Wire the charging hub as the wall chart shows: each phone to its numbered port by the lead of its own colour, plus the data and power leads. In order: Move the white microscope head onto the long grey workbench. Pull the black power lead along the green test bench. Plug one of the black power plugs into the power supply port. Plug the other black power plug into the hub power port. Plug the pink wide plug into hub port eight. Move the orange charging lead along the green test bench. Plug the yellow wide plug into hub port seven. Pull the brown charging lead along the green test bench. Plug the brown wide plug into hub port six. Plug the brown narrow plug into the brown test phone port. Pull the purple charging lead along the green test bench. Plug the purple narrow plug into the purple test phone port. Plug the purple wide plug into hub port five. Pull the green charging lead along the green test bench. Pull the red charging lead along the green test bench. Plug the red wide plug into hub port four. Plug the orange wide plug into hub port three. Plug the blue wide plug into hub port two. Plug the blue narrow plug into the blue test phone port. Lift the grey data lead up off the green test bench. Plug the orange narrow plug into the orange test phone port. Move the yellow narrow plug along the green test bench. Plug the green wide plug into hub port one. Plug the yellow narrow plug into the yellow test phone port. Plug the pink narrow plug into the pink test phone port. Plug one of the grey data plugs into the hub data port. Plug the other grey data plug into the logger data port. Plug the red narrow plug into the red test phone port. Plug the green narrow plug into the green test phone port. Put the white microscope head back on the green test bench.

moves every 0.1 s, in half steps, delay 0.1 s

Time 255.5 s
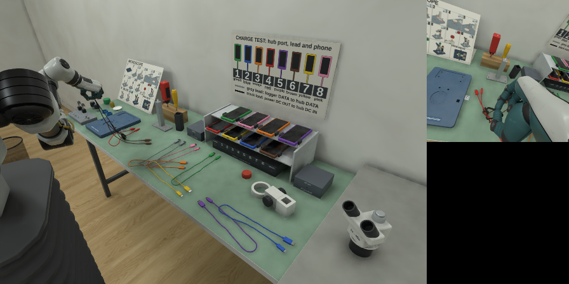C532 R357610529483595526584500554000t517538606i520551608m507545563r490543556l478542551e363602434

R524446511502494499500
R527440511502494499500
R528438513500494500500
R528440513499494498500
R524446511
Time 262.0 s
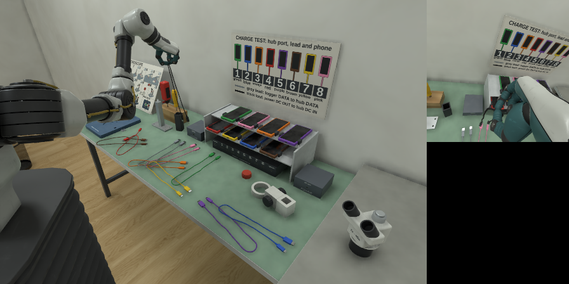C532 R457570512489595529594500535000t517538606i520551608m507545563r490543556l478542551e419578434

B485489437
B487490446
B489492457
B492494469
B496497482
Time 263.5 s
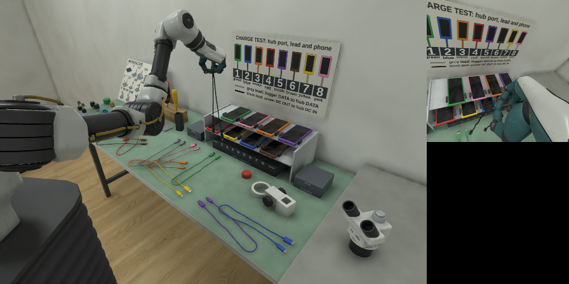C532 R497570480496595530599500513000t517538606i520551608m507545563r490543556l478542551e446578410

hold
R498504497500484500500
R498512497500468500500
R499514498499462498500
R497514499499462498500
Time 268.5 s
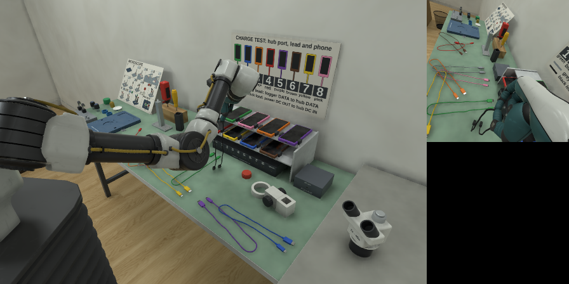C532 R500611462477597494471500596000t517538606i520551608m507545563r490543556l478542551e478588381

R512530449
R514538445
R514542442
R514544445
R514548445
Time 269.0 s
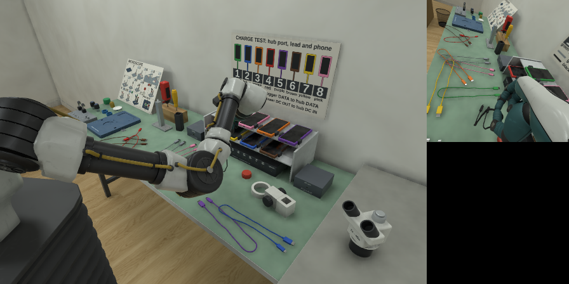C532 R504621448477597493471500596000t517538606i520551608m507545563r490543556l478542551e485592363

R514548442
R514546442
R514546442
R514548445
R514546445
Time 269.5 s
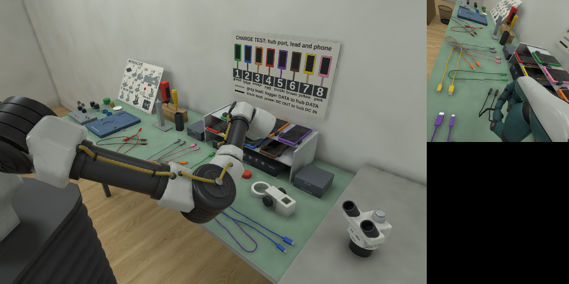C532 R509635433476597493471500596000t517538606i520551608m507545563r490543556l478542551e492589345

R514546445
R514546445
R516548444
R516548444
R514548445
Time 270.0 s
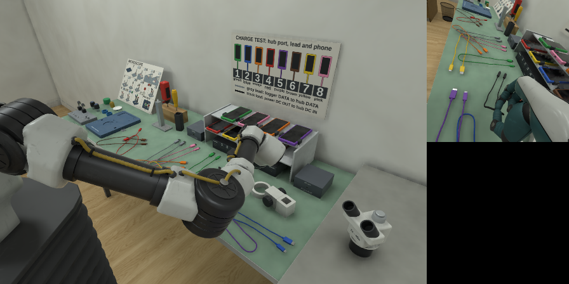C532 R513649419476597494471499596000t517538607i520551608m507545563r490543556l478542551e495583333

R513546443
R514546445
R513544448
R511538455
R508532461
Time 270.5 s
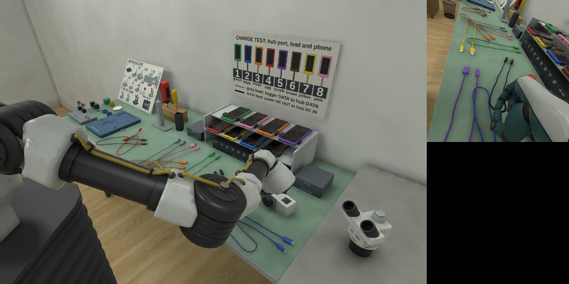C532 R518662404476597494471499596000t518538607i520551608m507545563r490543556l478542551e495582327

R507528467
R506526469
R506524469
R506522472
R501512483t501507496i501496496m500499503r500499502l501499501
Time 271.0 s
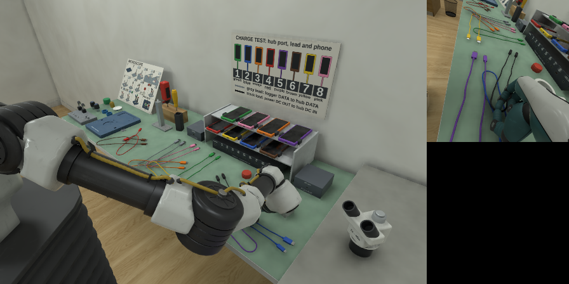C532 R520670395476597494471499596000t518538607i520551608m507545563r490543556l478542551e494585326

Rt500497499i499507499m500499506r500497504l501498505
Rt500490500i498515500m500499510r500498508l500499506
R498496501t500488502i498515501m500499508l500498507
Rt500492502r500500504
Rt500497500i499503500m500500502r500500502
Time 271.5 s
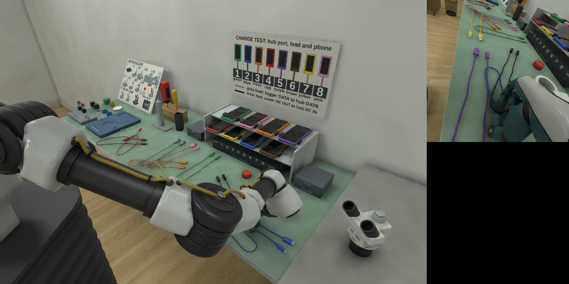C532 R521672394476597493471499596011t517528607i518566608m507544573r490540564l478539558e493585326

Rt500500499l501500501
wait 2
R497492499
R499480498
R500466500
R504452502
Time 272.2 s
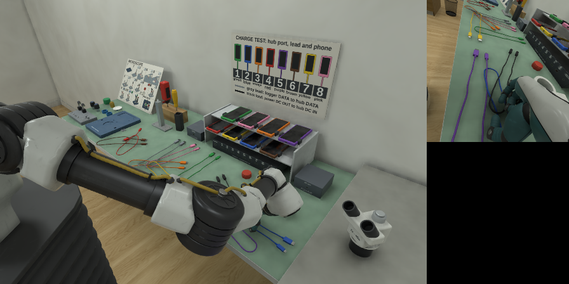C532 R521670394476597493471500596013t518527606i517567608m507544574r490540566l479539560e494584325

R509446503
R512444504
R512450504
R507468503
R500486500
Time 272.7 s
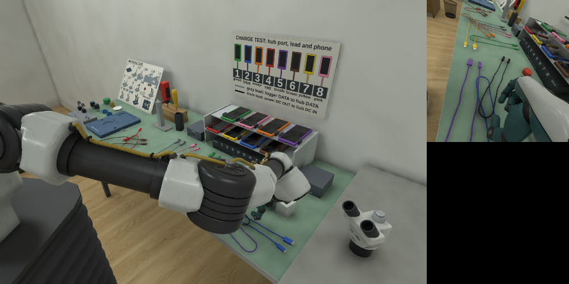C532 R524657395477597493471500596013t518527606i517567608m507544574r490540566l479539560e499571325

hold
hold
B503499501
B511497504
B521495509
B531493513
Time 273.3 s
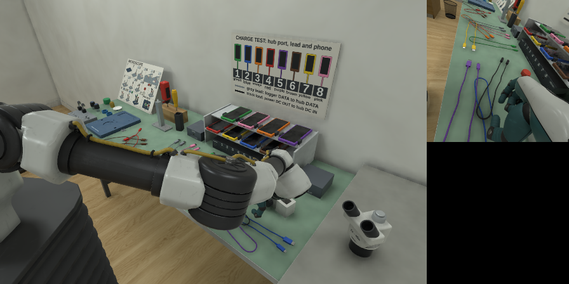C532 R524656397477597494471499596013t518527606i517567608m507544574r490540566l479539560e500570328

B539491516
B544490518
B544490518
B540490516
B533492514
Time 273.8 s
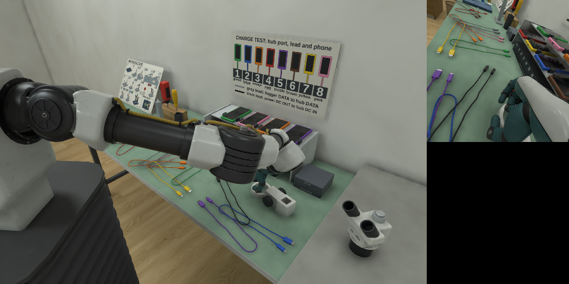C532 R529657427477597492465500594013t518527606i517567608m507544574r490540566l479539560e508570355

B523494510
B512497505
hold
hold
hold
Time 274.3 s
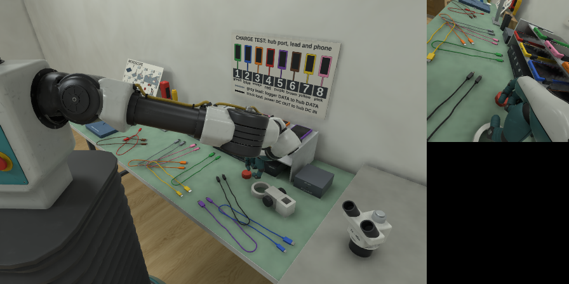C532 R530657442477597491462500593013t518527606i517567608m507544574r490540566l479539560e512569370

hold
hold
R486496526500512500500
R473494547500526500500t500503499i501497499m500500499l500500499
R466494554498538501500t500502500i500497500m499500500l500501500
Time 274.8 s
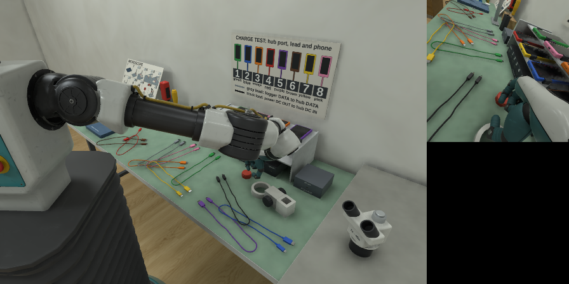C532 R529657443477597492465499594013t518527606i517567608m507544574r490540566l479539560e511570369

R464496550499546498500t500504499i500497499m500500499l500500499
R467496541499544498500t500501501i500499501m500500501l500500501
R476496525502534499500t500502499i500497499m500500499l500500499
R484496516502528499500t500499500i500500501m500500501l500500501
R487498509500524500500t500499500
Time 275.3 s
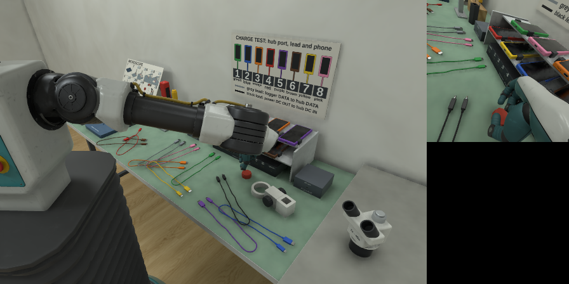C532 R521657455475597500501500600007t518531606i518564608m506543574r490540566l479539559e512566368

R486498507500524500500
R483498507500524500500
R482498505502524499500
R484498501502526499500
R484496498500526500500
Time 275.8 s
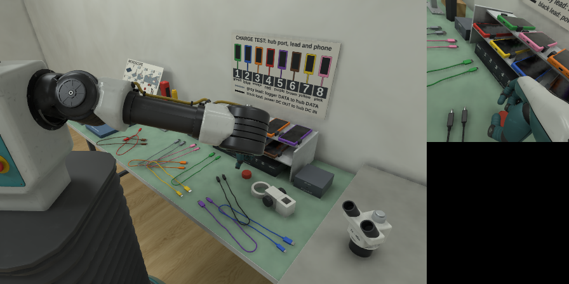C532 R518657458476597505522500597009t518530606i518564608m506543574r490540566l479539560e512566365

R484496498500524500500
R486498500499524498500
R482500495499536498500
R479502490501548497500
R476504482501556497500
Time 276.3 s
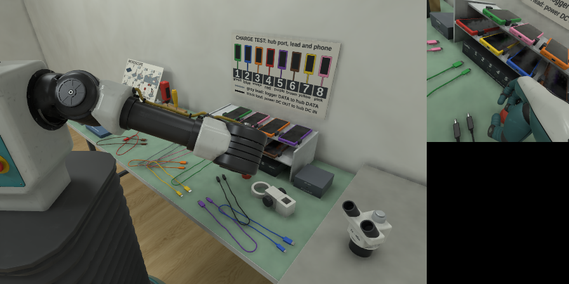C532 R514658458479597510547501588009t518530606i518564608m506543574r490540566l479539560e509574359

R476504478499562498500
R477508472499564498500
R478514467499564498500
R481520467497556499500
R487526473497542499500
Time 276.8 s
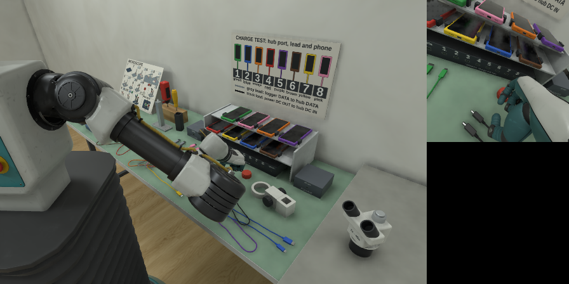C532 R509660451489597520587500549009t518530606i518564608m506543574r490540566l479539560e495596350

R491522482497526499500
R494510492497512499500
hold
hold
hold
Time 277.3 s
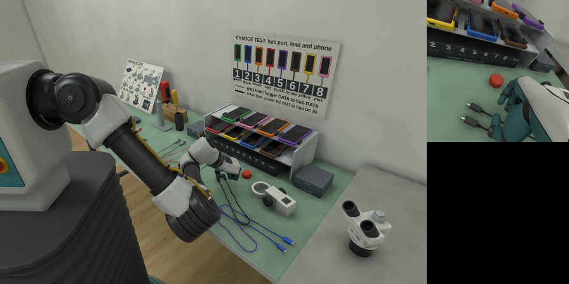C532 R508664447494598520596500529009t518530606i518564608m506543574r490540566l479539560e484608349

R498498501
R498498504
R499500506
hold
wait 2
R493510522
